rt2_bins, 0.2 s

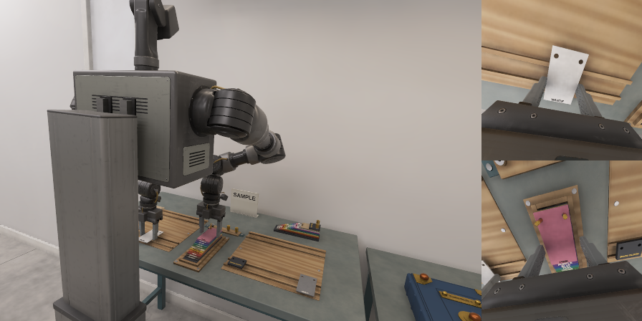R 349 -46 916, 0 0 -100, 6 -100 0, 68. L 252 199 877, 0 0 -100, 6 -100 0, 57. Base. Camera -495 -549 1437, 89 41 -21, 43 -90 7

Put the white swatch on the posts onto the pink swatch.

0 125 108 132 128 128 128 97 131 118 150 128 128 128 145 128 128 128
